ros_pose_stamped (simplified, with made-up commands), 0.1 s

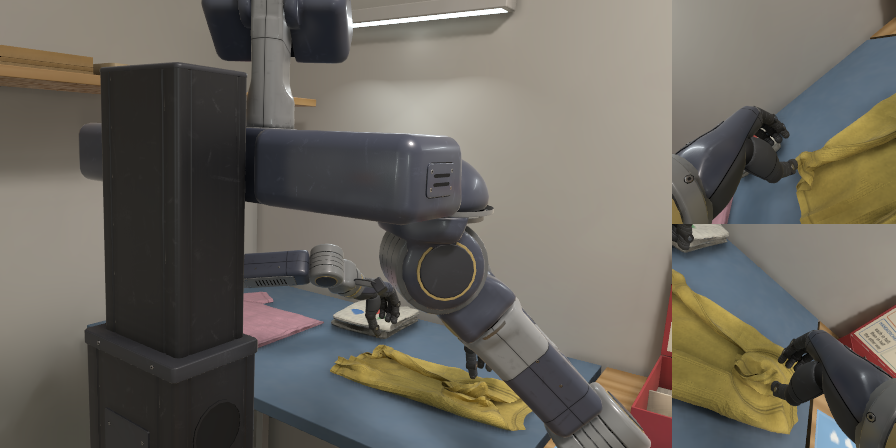R 469 -121 73, 5 0 -100, 100 0 5, 30, tips 15 25 124, 21 70 125, 4 69 125, -12 70 121, -28 72 109. L 534 126 79, 35 -2 -94, -93 8 -35, 36, tips 15 -21 124, 21 -72 126, 4 -72 125, -13 -73 122, -28 -75 110. Base. Camera -490 -506 484, 79 60 -16, 61 -79 4
right_pose: {position: {x: 0.4690, y: -0.1208, z: 0.0726}, orientation: {x: 0.707, y: 0.707, z: 0.015, w: 0.017}}
right_gripper: {position: 0.0300}
right_thumb: {thumb_x: 0.0152, thumb_y: 0.0245, thumb_z: 0.1242}
right_index: {index_x: 0.0209, index_y: 0.0696, index_z: 0.1253}
right_middle: {middle_x: 0.0040, middle_y: 0.0694, middle_z: 0.1250}
right_ring: {ring_x: -0.0123, ring_y: 0.0701, ring_z: 0.1213}
right_little: {little_x: -0.0278, little_y: 0.0718, little_z: 0.1089}
left_pose: {position: {x: 0.5339, y: 0.1264, z: 0.0789}, orientation: {x: -0.667, y: 0.724, z: -0.129, w: 0.122}}
left_gripper: {position: 0.0358}
left_thumb: {thumb_x: 0.0148, thumb_y: -0.0215, thumb_z: 0.1244}
left_index: {index_x: 0.0209, index_y: -0.0723, index_z: 0.1255}
left_middle: {middle_x: 0.0041, middle_y: -0.0723, middle_z: 0.1252}
left_ring: {ring_x: -0.0125, ring_y: -0.0728, ring_z: 0.1217}
left_little: {little_x: -0.0277, little_y: -0.0747, little_z: 0.1095}
base: {forward: 0.0000, left: 0.0000, turn_left: 0.000}

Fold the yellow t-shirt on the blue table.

right_pose: {position: {x: 0.4738, y: -0.1192, z: 0.0660}, orientation: {x: 0.707, y: 0.707, z: -0.016, w: -0.013}}
right_gripper: {position: 0.0303}
right_thumb: {thumb_x: 0.0152, thumb_y: 0.0249, thumb_z: 0.1244}
right_middle: {middle_x: 0.0039, middle_y: 0.0699, middle_z: 0.1248}
right_ring: {ring_x: -0.0127, ring_y: 0.0693, ring_z: 0.1218}
right_little: {little_x: -0.0278, little_y: 0.0719, little_z: 0.1089}
left_pose: {position: {x: 0.5305, y: 0.1333, z: 0.0822}, orientation: {x: -0.642, y: 0.748, z: -0.124, w: 0.113}}
left_thumb: {thumb_x: 0.0150, thumb_y: -0.0214, thumb_z: 0.1244}
left_index: {index_x: 0.0208, index_y: -0.0724, index_z: 0.1255}
left_middle: {middle_x: 0.0042, middle_y: -0.0723, middle_z: 0.1252}
left_ring: {ring_x: -0.0125, ring_y: -0.0729, ring_z: 0.1217}
left_little: {little_x: -0.0277, little_y: -0.0749, little_z: 0.1095}
base: {forward: -0.0001, left: 0.0000, turn_left: 0.000}
